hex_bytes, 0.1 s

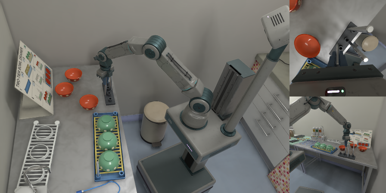R -127 1112 1154, 0 100 0, 61 0 79, 11. Base. Camera 2047, 8 72 69, 99 -11 0

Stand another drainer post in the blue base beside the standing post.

7F37F9777800800800FF2800800800
